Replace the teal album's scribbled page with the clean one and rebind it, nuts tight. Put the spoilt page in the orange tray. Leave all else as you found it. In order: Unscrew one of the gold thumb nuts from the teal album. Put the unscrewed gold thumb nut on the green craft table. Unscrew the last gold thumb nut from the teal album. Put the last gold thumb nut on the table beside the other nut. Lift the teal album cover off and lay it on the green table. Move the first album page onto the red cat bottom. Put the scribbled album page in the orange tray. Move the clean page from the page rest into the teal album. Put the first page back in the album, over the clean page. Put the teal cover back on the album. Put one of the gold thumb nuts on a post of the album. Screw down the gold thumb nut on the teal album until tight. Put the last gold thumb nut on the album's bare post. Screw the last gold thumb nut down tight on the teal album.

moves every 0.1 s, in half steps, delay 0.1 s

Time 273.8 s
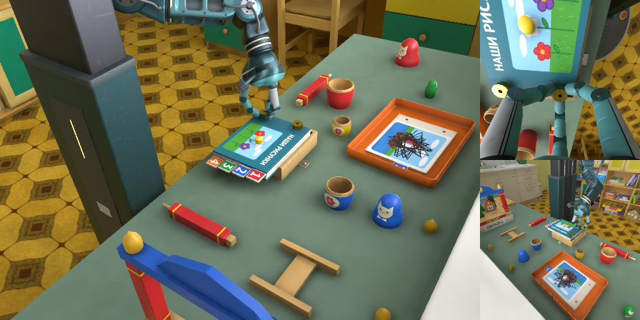C539 R504651482500600500462500593020t500482651i516509651m484509651e434573488

R502498501500618500500
R502498501499618502500
R502498501499618502500
R502498501501600503500t500508497i490494495m511493495
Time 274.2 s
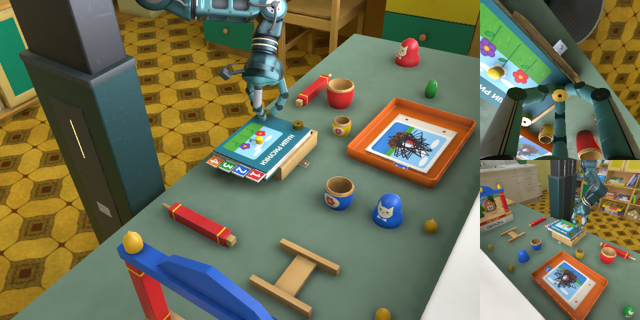C539 R504651482500600499553501585020t500482651i516509651m484509651e451572490

R500498500502560501500t500501500i499499500m501499500
R500498500502502501500t500499500i501500500m499500500
R500498500502440501500t500499500i501501500m499501500
R500500500500400500500t500498499i501501499m498501499
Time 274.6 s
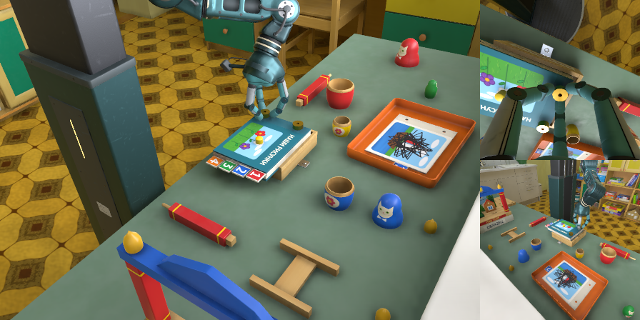C539 R504651482500600500566501575023t500480652i517510652m483510652e454572490

R498500499501384498500t500498499i501501499
R498500499501382498500t500497499i502501499m497502499
R498500499500382500500t500498500m498501500
R500500500500384500500t500498501i502501501m497502501
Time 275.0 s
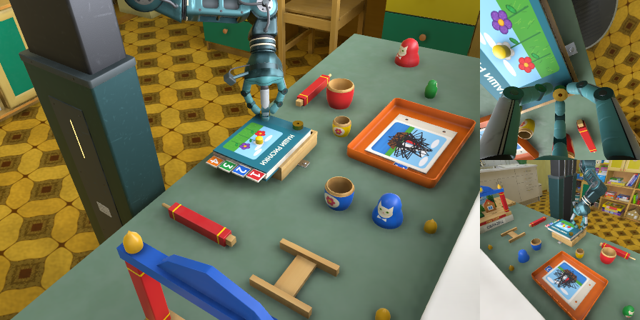C539 R504651482500600500491500600028t500477651i519511651m481511651e442573490

R499500502501384498500t500498501i502501501
R497502501503392499500t500502501i498499501m502499501
R497502501501406498500t500503501
R500500500501420498500m504498501
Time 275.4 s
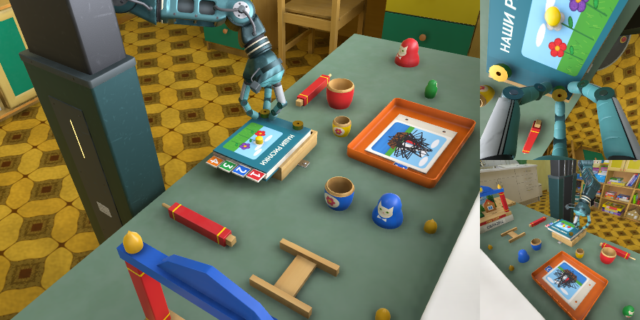C539 R504651482499600500422499563030t500477652i520512652m480512652e430572488

R501500498501434498500t500504500i496498500m504498500
R504498497501458498500t500501499i499499499m502499499
R501500498500488500500t500507497i492495496m509495495
R497500501500528500500t500512494i484491491m516491490
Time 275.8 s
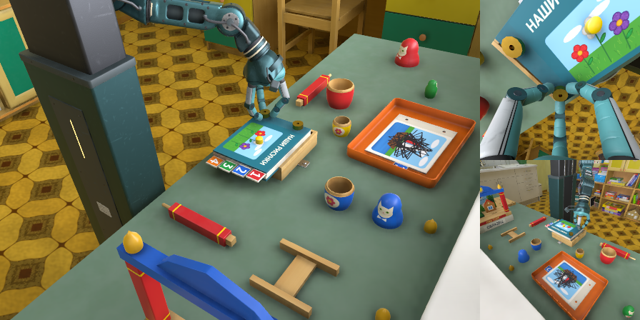C539 R504651482500600500404499529023t500480652i517510652m483510652e425571490

R497500501500558500500i486492493m515491492
R500500500500574500500t500510496
R503498499497592501500t500511496i486492493m515491493
R502498501497608501500t500510496i487492493m514492493
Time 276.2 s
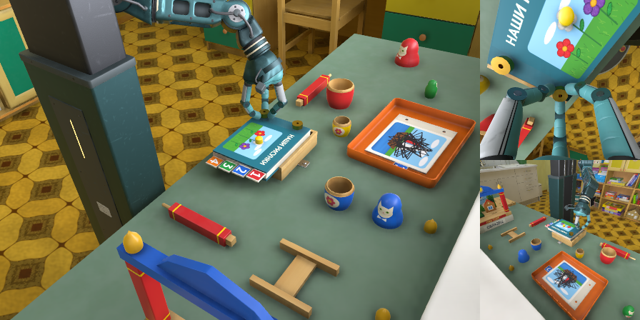C539 R504651482499600500423499564020t500482651i516509651m484510652e427572489

R502498501498616499500t500511495i485491492m516491491
R502500501500618500500t500513493i482490490m518490489
R502500501500618500500t500515493i481489489m520489488
R502498501500618500500
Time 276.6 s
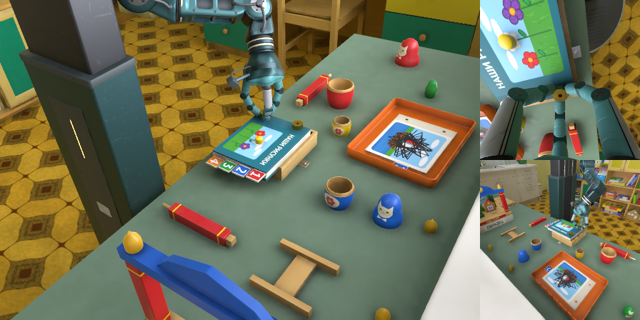C539 R504651482500600500505500600020t500482651i516509651m484509652e443573490

R502498501502620501500
R502498501501612503500t500511495i485492492m515491492
R500498500501576503500t500504499i495497498m505497498
R500498500502528501500t500499500i501500500m499500500
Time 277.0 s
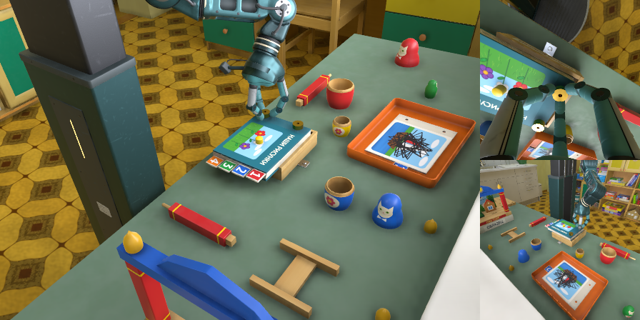C539 R504651482500600499568501574020t500482652i516509651m484509652e453572490

R500500500503464499500t500499500
R500500500500414500500t500498499i501501499m499501499
R499500502500388500500t500498499i501501499m498501499
R499500502500382500500t500496500i503502500m496502500
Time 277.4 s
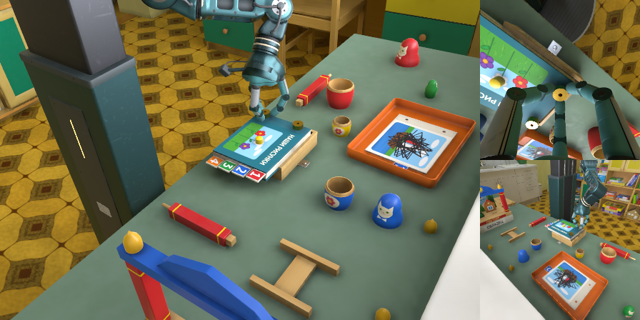C539 R504651482500600500540501591025t500480652i518511652m482510652e451572490

R498500499500382500500t500497500
R498500499500382500500t500497501m497502501
R498500499503382499500t500498501i502501501
R500500500503386499500t500501501i499500501m501499501
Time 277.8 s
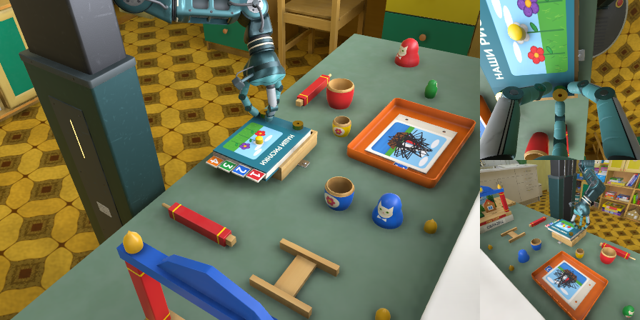C539 R504651482499600499458500591032t500476652i521512652m479512652e437573489

R500500500501400498500t500504501i497498501m503498501
R500500500501418498500t500505500m504498500
R500500500501428498500t500506500i495497500m505497500
R501500498501448498500t500503499i497498499m503498499
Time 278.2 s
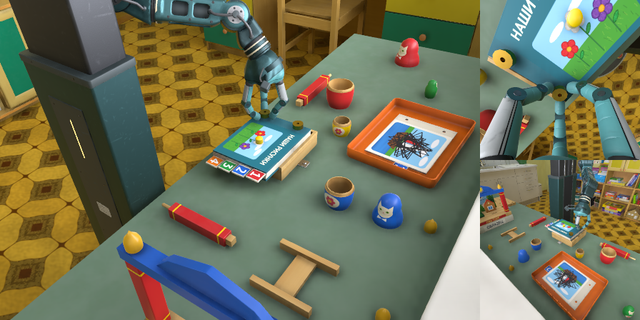C539 R504651482499600500411499545026t500479653i519511653m481511653e427572489

R501500498501472498500t500507497i492495496m509495496
R498500499500488500500t500512493i484491490m516491490
Rt500512494i484491491m517490490
Rt500510495i486492493m515491492
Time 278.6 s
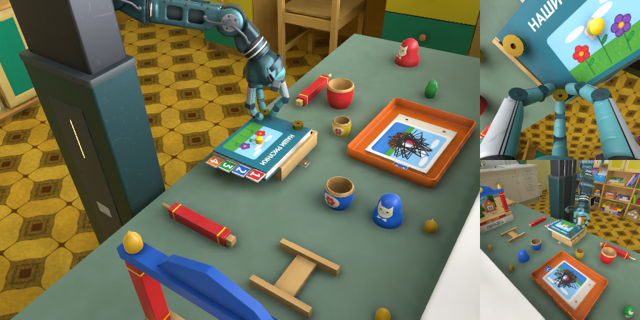C539 R504651482500600500404500526020t500482651i516509651m484509652e425571490

hold
Rt500511495i486492492m515491492
Ri485492492
Rm516491491
Ri484491492m517491491
Rt500512494i484491491
Rm517490490
Ri483491490m518490490
Rt500513494
R500498500500510500500i482490490m519489489
R498498499500536500500t500514493
R498498499500560500500i482490489m520489488
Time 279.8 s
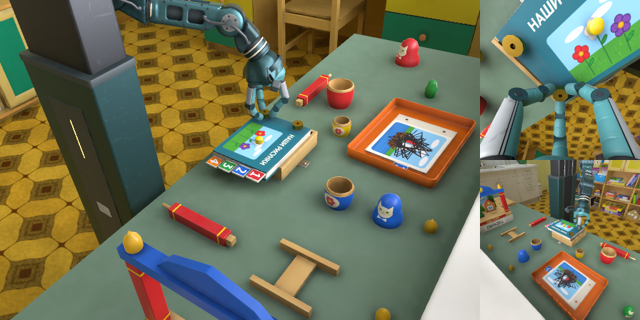C539 R504651482499600500404499529020t500482651i516509652m484509652e425571490

R500498500500574500500i481490489
R502498501500590500500i481490489m520488488
R502498501498606499500
R502498501498618499500
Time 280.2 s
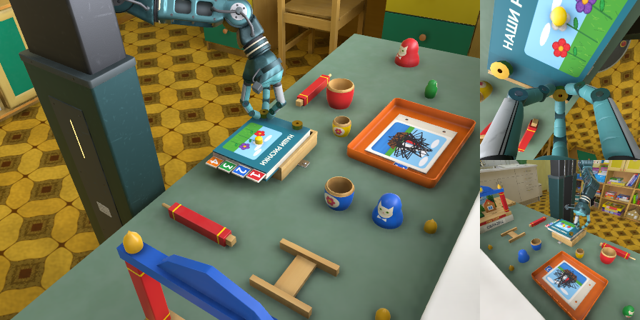C539 R504651482499600500430499571020t500482651i516509652m484509652e429572488

R502498501500620500500
R502498501499618502500
R502498501499618502500
R502498501500618500500
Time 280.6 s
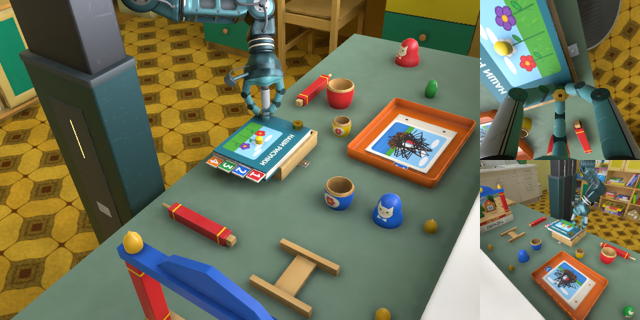C539 R504651481500600500505500600020t500482651i516509652m484509652e443573490

R502498501502612501500t500511495i485492492m515491492
R502498501502576501500t500504499i495497498m505497498
R502498501502528501500t500499500i501500500m499500500
R502498501502464501500t500499500m499501500
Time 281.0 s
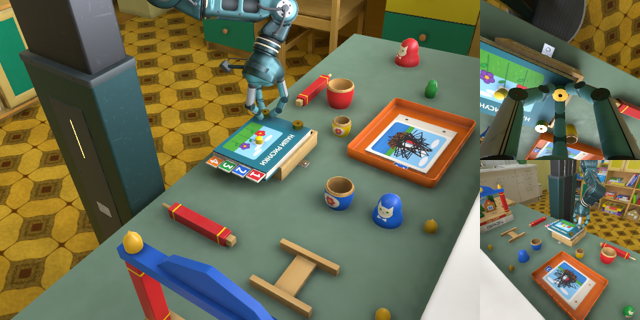C539 R504651481500600499570501571020t500482652i516509652m484509652e454572490

R502500501502414501500t500498499i501501499m499501499
R499500502502388501500t500498499i501501499m498501499
R497500501500384500500t500496499i504502499m496502500
R498500499501382498500t500495501i504502501m496502501
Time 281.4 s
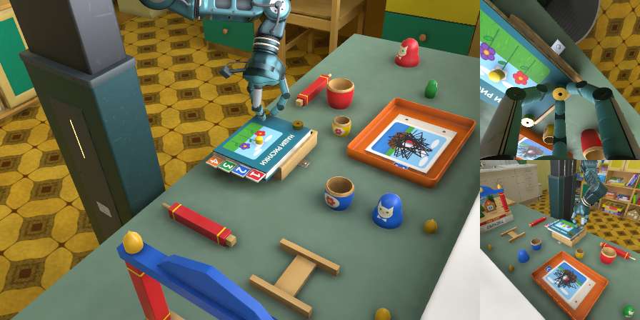C539 R504651482499600500530500595025t500479652i519511652m482510651e448573490

R498500499501382498500t500496501m496502501
R498500499501384498500i502501501
R498500499501386498500t500502500i498499500m502499500
R497502501503400499500t500504500i496498500m504498500
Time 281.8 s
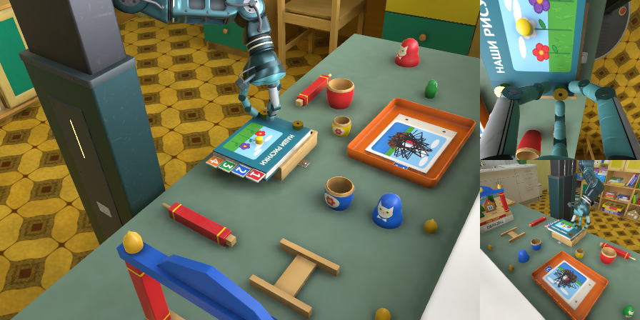C539 R504651482499600500449500586034t500475652i522513652m478513652e433573488

R499500502501416498500t500504500
R500500500501428498500t500504500i496498500m504498500
R501500498501448498500t500504500i496497500m504498500
R499500497500474500500t500502499i497498498m503498499
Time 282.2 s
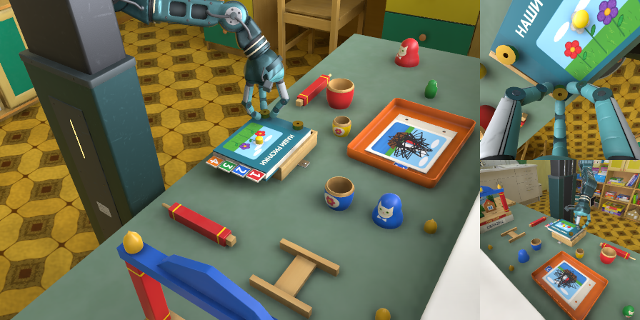C539 R504651482499600500408500539026t500479652i519511652m482511652e426571490

R498500499500512500500t500507497i489494495m510494495
R498502499499548502500t500512494i483490490m517490490
R500502500500568500500i485491492
R500500500500584500500t500510496i488493494m513492493
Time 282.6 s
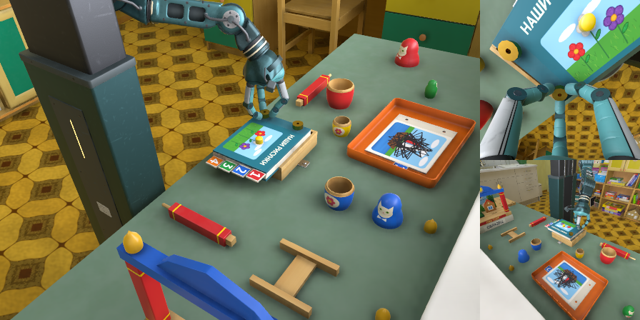C539 R504651482499600500412499548020t500481651i515509651m484509652e427572489

R500500500500602500500t500510496
R500500500497616501500t500511495i487492493m514491492
R500498500497620501500t500512494i485491491m516490491
R502498501499618502500t500514493i483490490m518489489
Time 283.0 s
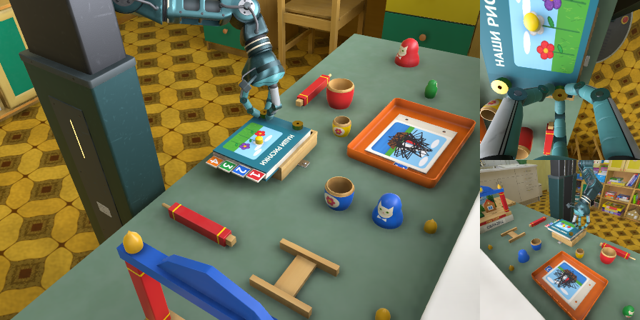C539 R504651482500600500467500594020t500482651i516509651m484509651e438573489

R502500501500618500500i482489489m519488489
R502498501500618500500t500514493
R500498500500618500500m518489489
R500498500501592503500t500507497i491495496m509495496
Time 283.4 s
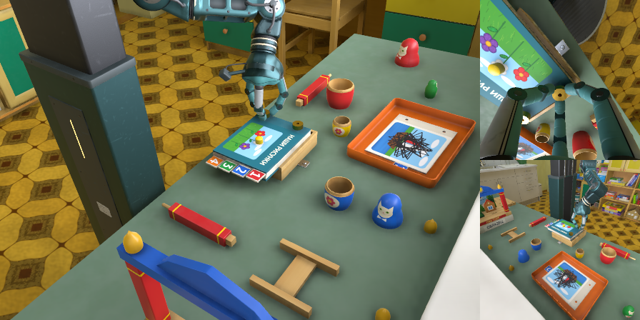C539 R504651482501600500538500592020t500482651i515509651m484509651e448573490

R500498500501550503500t500499500i500500501m501500500
R500498500502488501500i501500500m499500500
R500500500501430498500t500499500i501501500m499501500
R500500500500394500500t500498499i501501499m498501499
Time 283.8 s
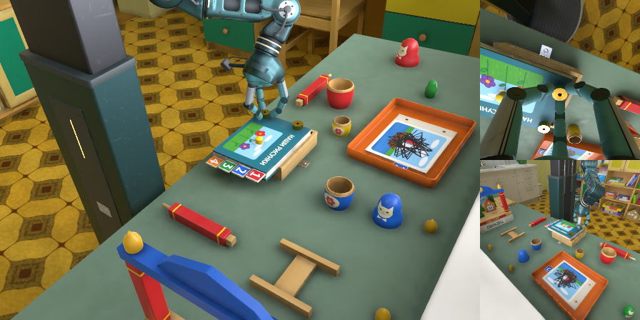C539 R504651482500600500569500572023t500480652i517510653m483510652e454572490

R498500499500384500500t500497499i502501499m497502499
R498500499500382500500t500496500i503502499m497502500
R498500499500382500500t500498500
R500500500501382498500t500498501i503502501m498501501
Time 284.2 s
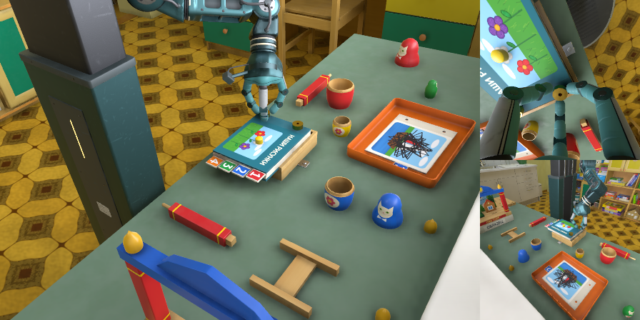C539 R504651482499600500486500599030t500476651i520511651m480512651e438573489

R500500500501384498500t500498501
R498500499501394498500t500502501i498499501m503498501
R498500499501410498500t500503501i497498501
R500500500503422499500t500504500i496498500m504498500
